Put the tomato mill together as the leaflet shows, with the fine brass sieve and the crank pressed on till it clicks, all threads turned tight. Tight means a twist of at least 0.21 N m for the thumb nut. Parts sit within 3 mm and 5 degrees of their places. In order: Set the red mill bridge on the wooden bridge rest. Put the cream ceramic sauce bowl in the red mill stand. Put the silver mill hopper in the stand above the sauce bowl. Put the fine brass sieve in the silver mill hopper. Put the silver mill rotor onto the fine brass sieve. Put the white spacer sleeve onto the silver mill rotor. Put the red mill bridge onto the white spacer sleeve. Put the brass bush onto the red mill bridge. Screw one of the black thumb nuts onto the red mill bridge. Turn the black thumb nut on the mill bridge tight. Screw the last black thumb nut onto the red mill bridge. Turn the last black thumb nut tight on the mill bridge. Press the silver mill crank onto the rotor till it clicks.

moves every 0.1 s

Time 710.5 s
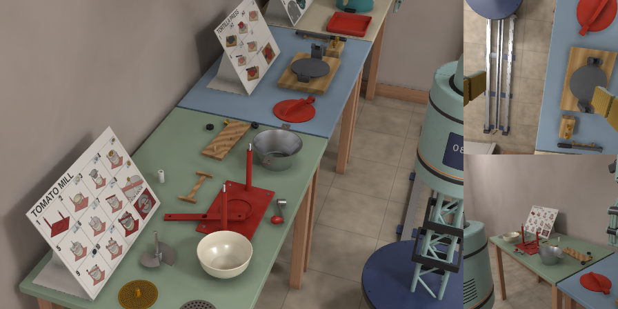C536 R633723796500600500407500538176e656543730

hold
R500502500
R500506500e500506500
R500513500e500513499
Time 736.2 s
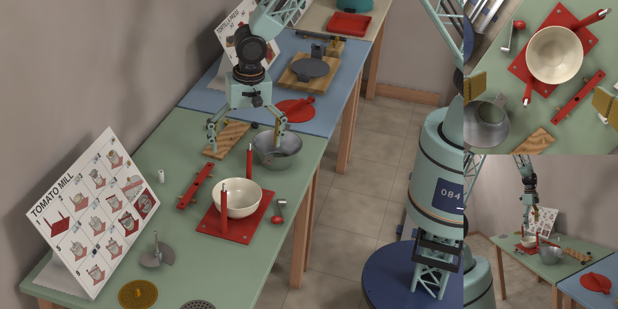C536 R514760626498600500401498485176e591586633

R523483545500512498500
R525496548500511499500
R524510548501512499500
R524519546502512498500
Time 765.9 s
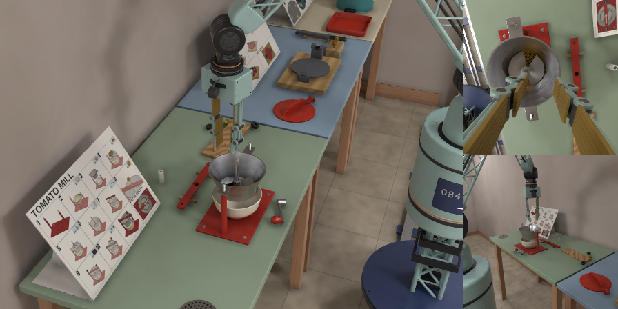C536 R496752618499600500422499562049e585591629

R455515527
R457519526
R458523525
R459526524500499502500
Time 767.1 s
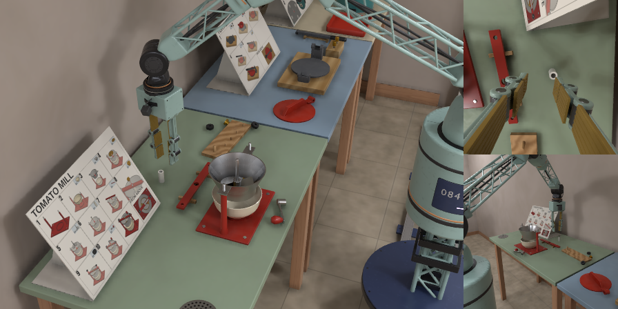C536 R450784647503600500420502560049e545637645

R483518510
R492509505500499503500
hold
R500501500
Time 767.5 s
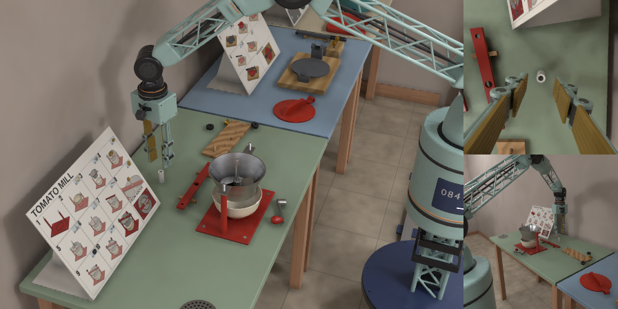C536 R444790650501600500419501559049e542642647

hold
R500502500
R500508500
R500515500
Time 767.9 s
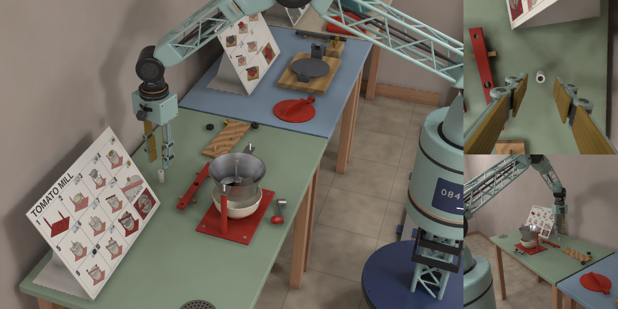C536 R444791650500600500419500559049e542642647

R500521500
R500522500
R500519500
R500516500
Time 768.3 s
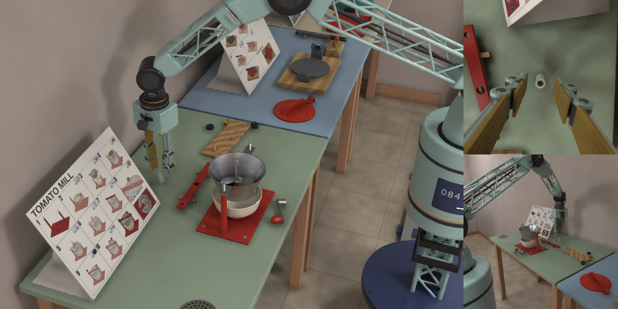C536 R444800650500600500419500559049e540647647

R500512500
R500510500
R500505500
hold
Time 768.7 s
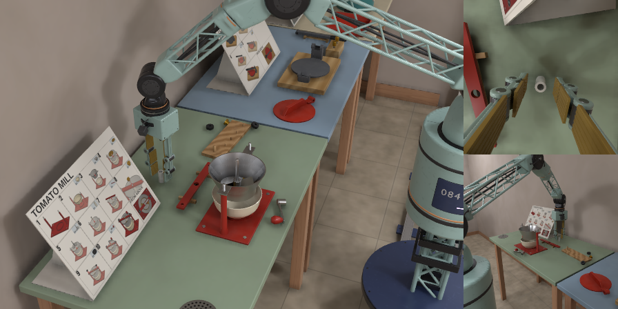C536 R444804650500600500419500559049e539650647

R500500500
hold
R500500500500500500460
hold
R500500500
hold
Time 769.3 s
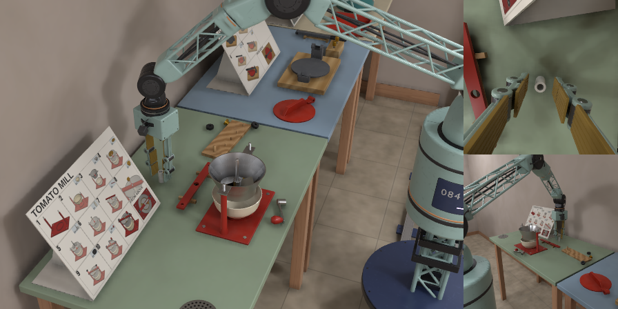C536 R444804650500600500419500559040e539650647

hold
hold
hold
hold
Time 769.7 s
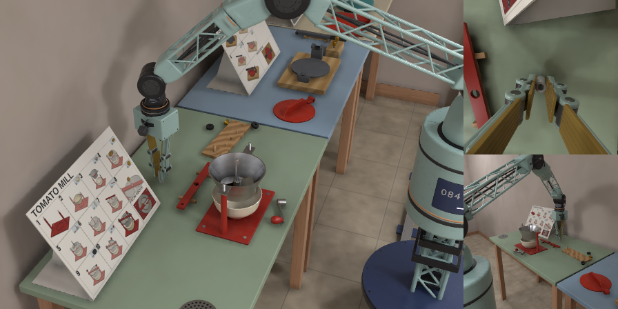C536 R444804650500600500419500559017e539650647

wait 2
R500491500
R501480499
R506468496
R513462492
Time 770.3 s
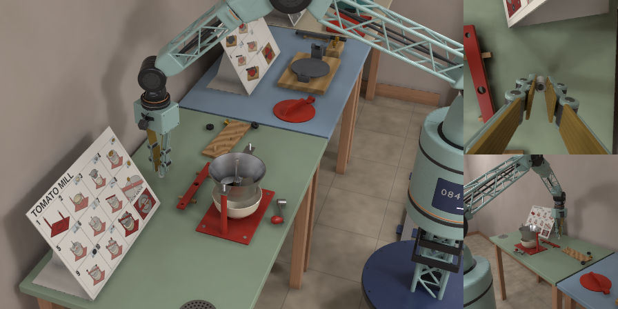C536 R445797650499600500419500559017e542644646

R523460486
R531461482
R534464479
R535464478
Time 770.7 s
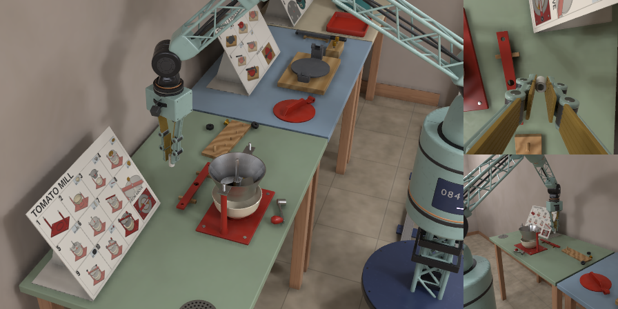C536 R456781643498600500419498559017e553625642

R535464478
R535465479
R536465478
R537466477
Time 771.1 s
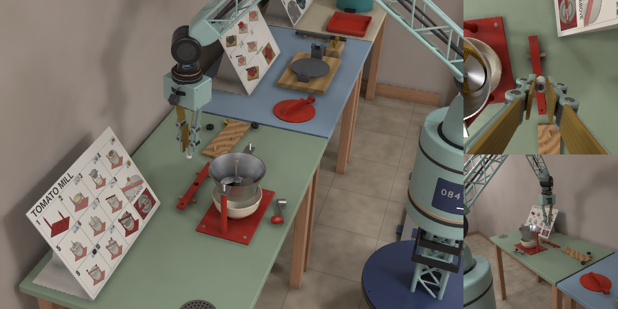C536 R471766633498600500419498559017e566609637

R538468477
R539470476
R540474475
R541477475
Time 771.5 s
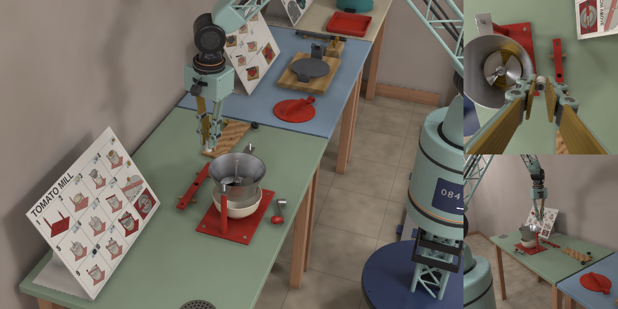C536 R487753623498600500419498559017e581594632

R542481474
R540484475
R532489480
R522493487
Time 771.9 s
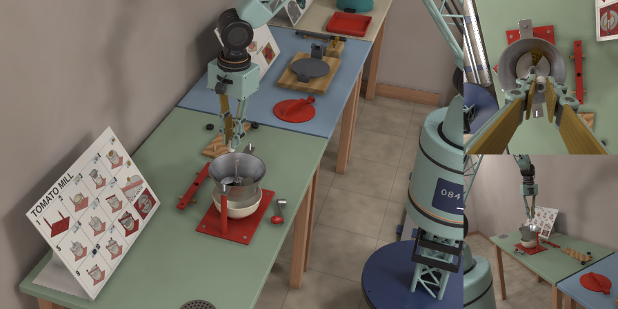C536 R503746613498600501419498559017e594585627

R511497494
R503500498
hold
hold
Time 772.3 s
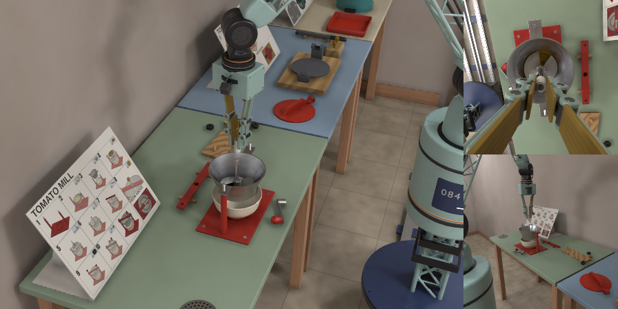C536 R506745612500600500419500559017e595584626

R500508500
R500516500
R500518500
R500513500
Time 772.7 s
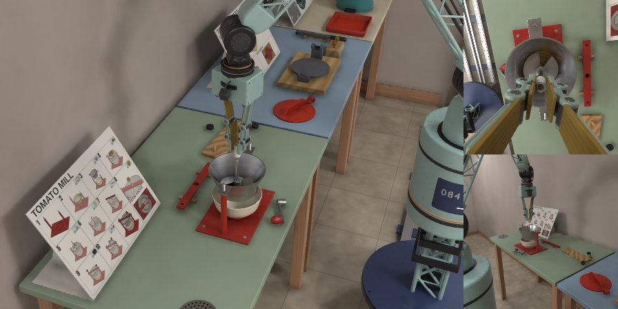C536 R506750612500600500419500559017e592586626

R500508500
R500507500
R500509500
R500513500
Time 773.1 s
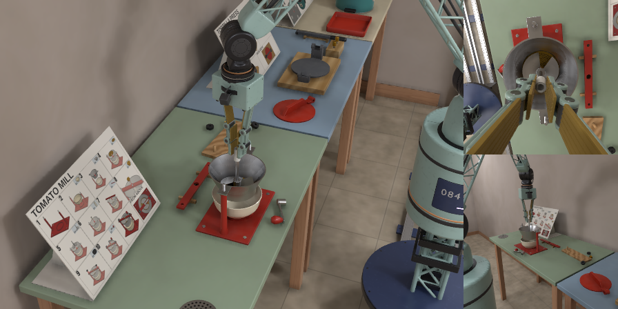C536 R506754612500600500419500559017e590588626

R500519500
R500522500
R500523500
R500522500
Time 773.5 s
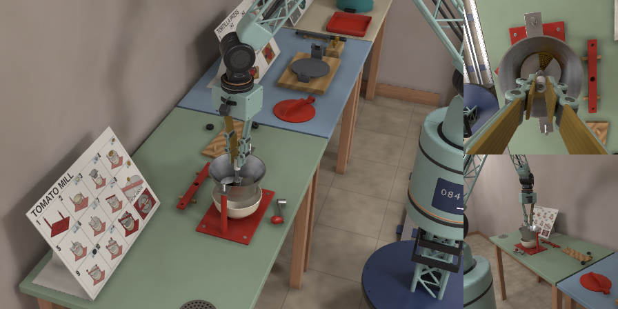C536 R506763612501600500419501559017e585592625

R500522500
R500521500
R500516500
R500510500
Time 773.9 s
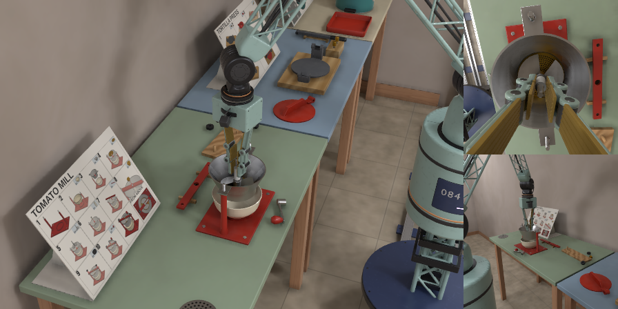C536 R506772612500600500419500559017e580596624

R500504500
hold
hold
R500501500500500500522
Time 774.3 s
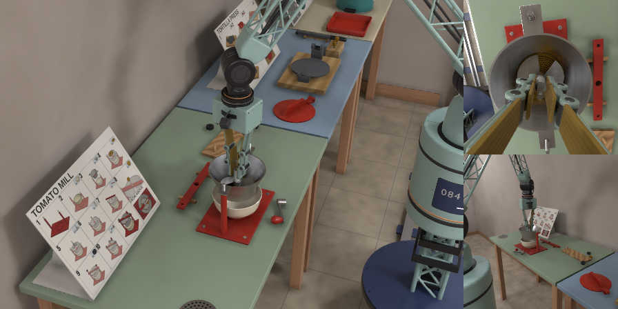C536 R506772612500600500419500559017e579596624

hold
hold
hold
hold
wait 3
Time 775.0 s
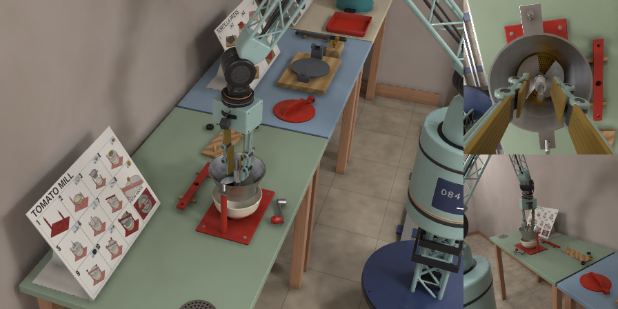C536 R506773612500600500419500559040e579596624

R500488500
R500475500
R500459501
R496454504500499499510
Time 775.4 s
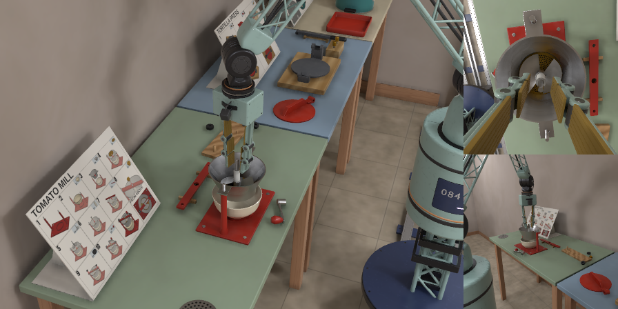C536 R506763612499600500419500559040e585592625

R482463515500496499500
R468479527500493499500
R459498535500491499500
R458507537500491500500
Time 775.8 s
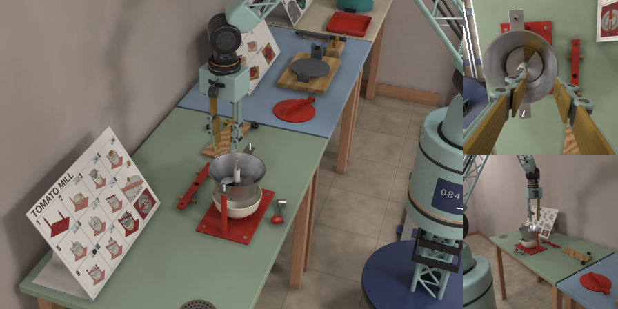C536 R495752622501600499414501552050e584592631

R458515536501491501500
R458521535501491501500
R464530531501492501500
R471540526501494502500
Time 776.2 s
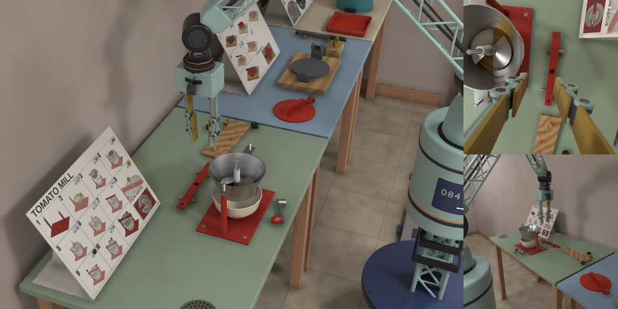C536 R479760636502600499408502540050e570604639

R482549516
R491554507501499503500
R497557503
R499554502501499502500
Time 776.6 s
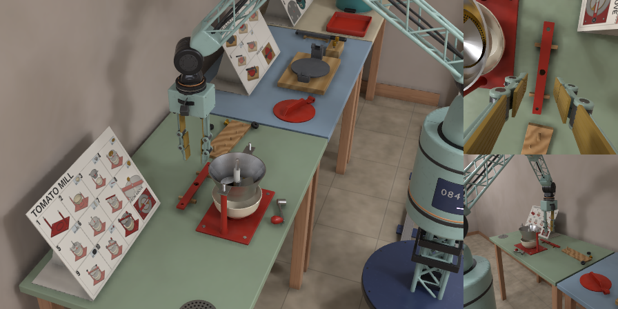C536 R474779640502600499407502538050e559617641

R499542502
R499529501
R500514500
R500505500
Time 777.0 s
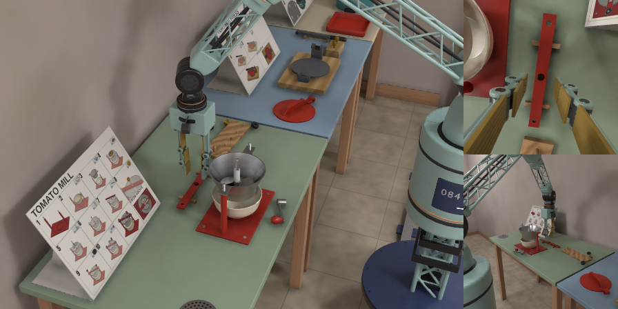C536 R473795641501600500407501537050e553624641

hold
hold
R500509500
R500517499
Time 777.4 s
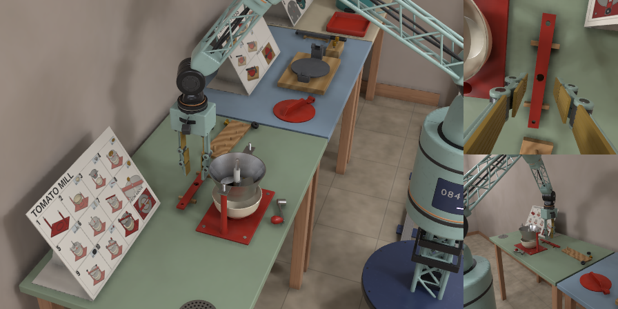C536 R473796641500600500407500537050e553625641

R500522499
R500518500
R500514500
R500512500
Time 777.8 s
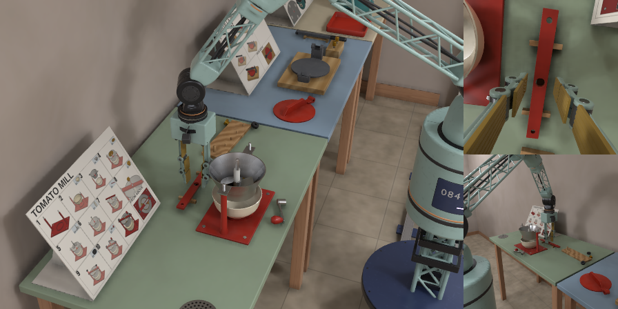C536 R473804641501600500407500537050e550630641

hold
hold
R500499500
hold
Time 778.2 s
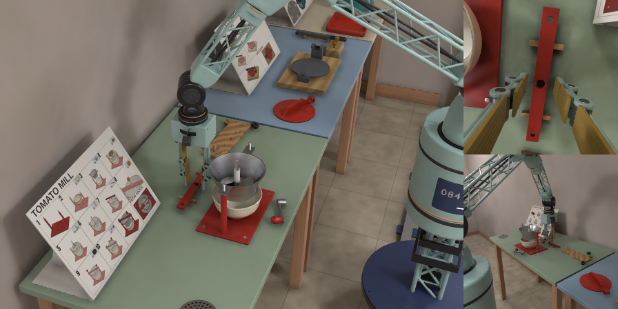C536 R473806641500600500407500537050e549631641

R500501500500500500464
R500500500
hold
hold
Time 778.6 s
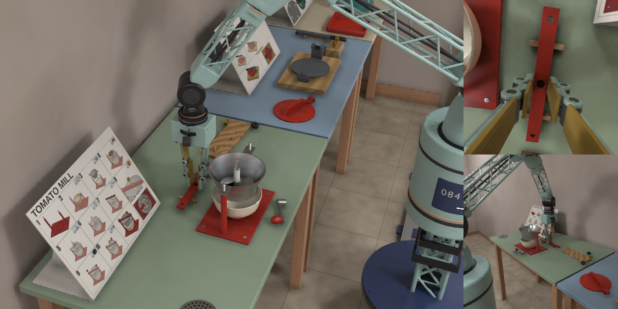C536 R473806641500600500407500537025e549631641

hold
hold
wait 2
R500491500
R500481500
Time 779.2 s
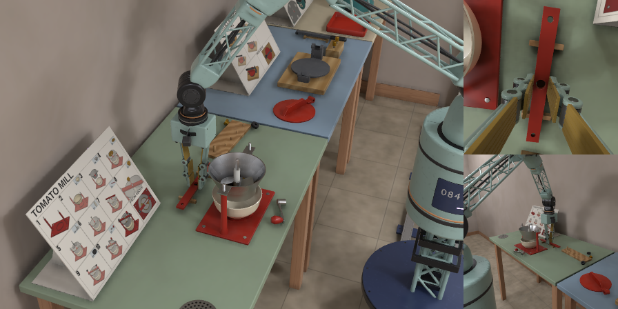C536 R473805641500600500407500537025e549630641

R501467499
R503460498
R505452497
R505449496
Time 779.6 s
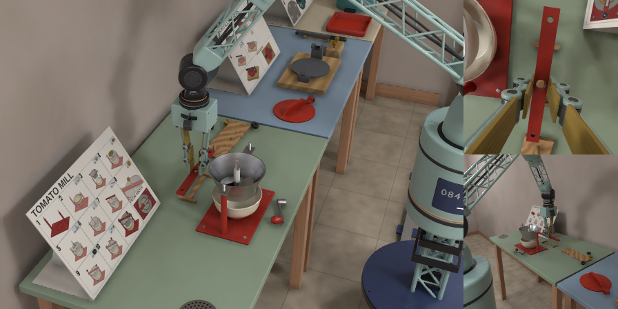C536 R474791640499600500407499537025e557619640

R506448495
R507448493
R510450491
R514453487
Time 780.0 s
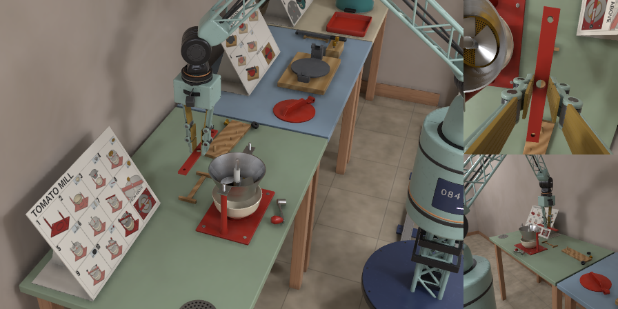C536 R477770638499600500407499537025e568606639

R523462479
R532473472
R537482467
R539486466
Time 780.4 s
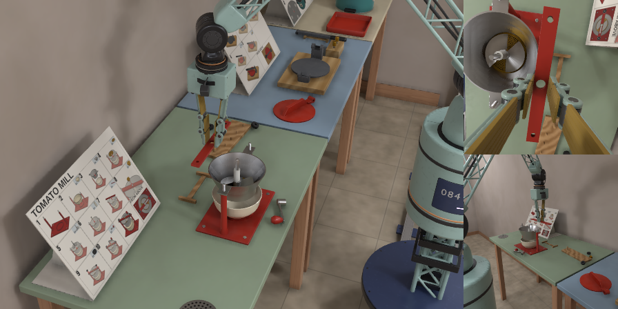C536 R487755628499600500407499537025e581594633

R538491467
R535494469
R528497475
R519499484
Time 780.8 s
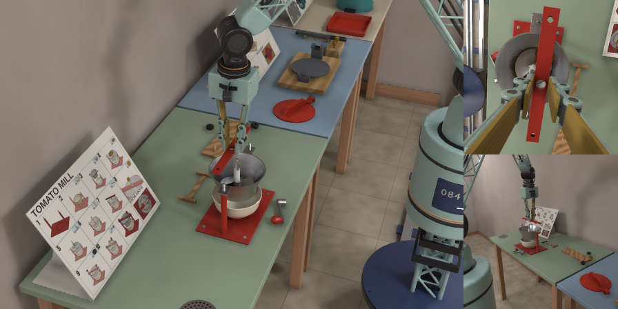C536 R504751614498600501407498537025e591587626

R509501492
hold
hold
hold
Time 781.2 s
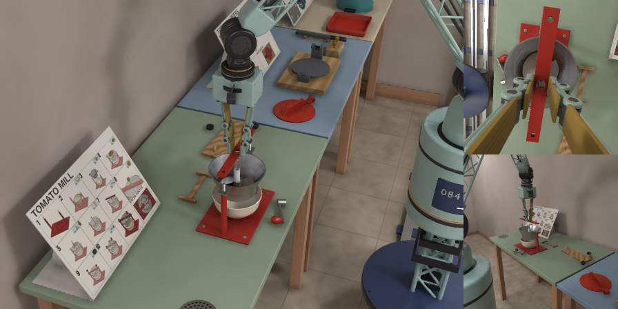C536 R506752612500600500407500537025e591587626

R500507500
R500515500
R500518500
R501514500
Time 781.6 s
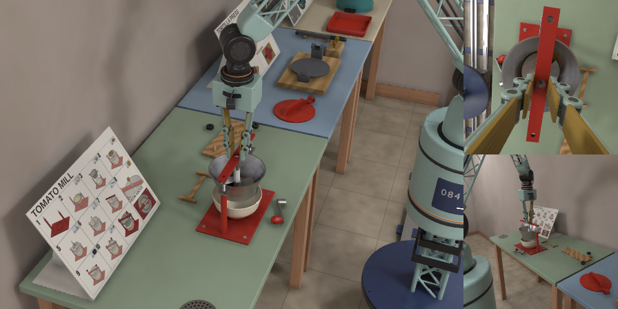C536 R506757612501600500407501537025e588589625

R500510500
R500508500
R500507500
R500507500
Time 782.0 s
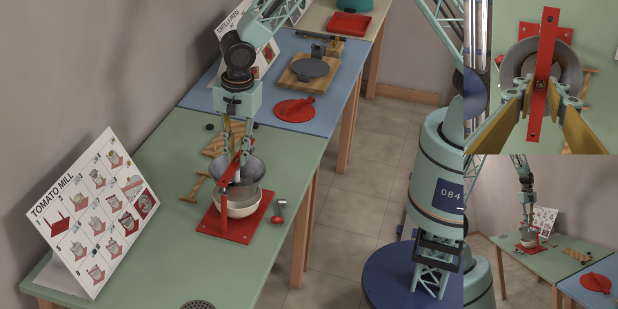C536 R506760612500600500407500537025e586591625

R500510500
R500513500
R500512500
R500508500
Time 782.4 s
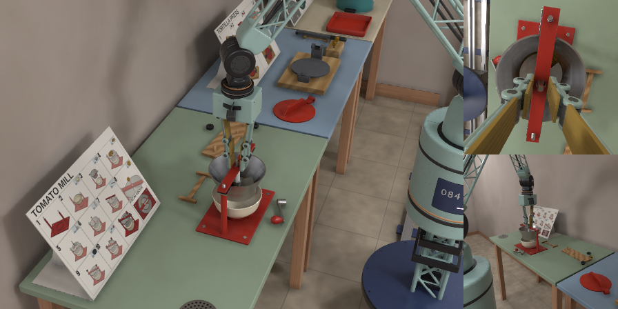C536 R506766612501600500407500537025e583593624

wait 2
R500500500
hold
R500500500500499500521
hold
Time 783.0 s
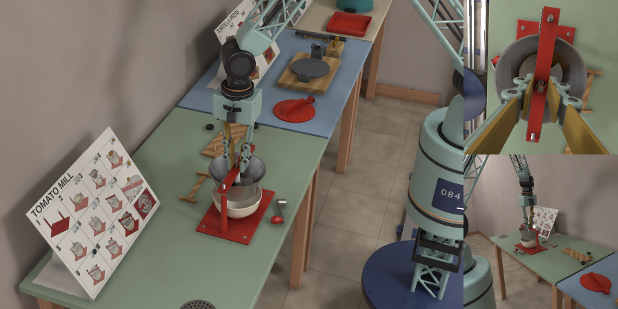C536 R506766612500600500407500536025e583593624

hold
hold
hold
hold
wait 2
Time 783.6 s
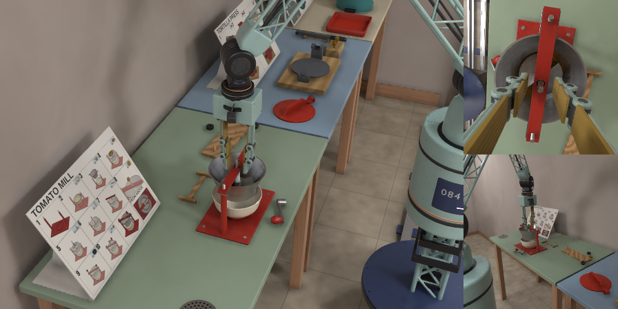C536 R506766612500600500407500536047e583593624

R500489500
R500477501500501500493
R500467506500507499500
R499467513501512498500
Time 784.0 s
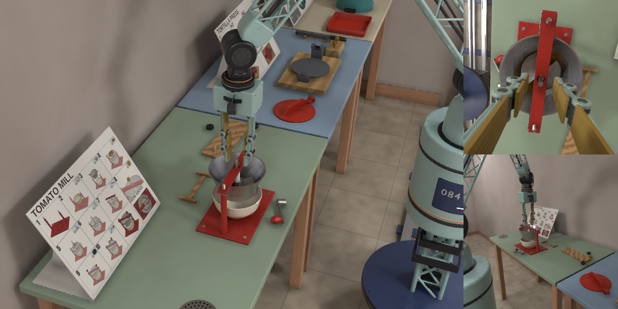C536 R506758613500600500408500540040e588589625

R496478528501516497500
R495491542501518497500
R492504552501519497500
R494508555501519497500
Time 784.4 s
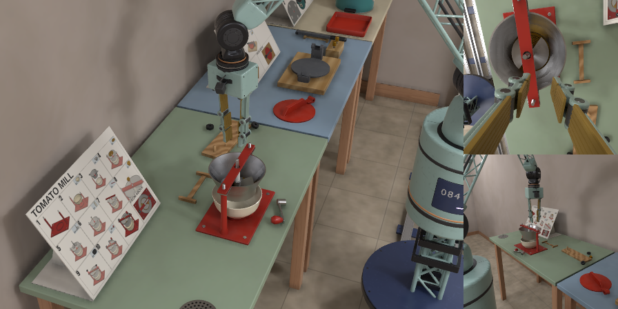C536 R504752625503600501419502558040e588589634

R494511556502519497500
R493514556502519497500
R493516554502519498500
R493518554503519498500
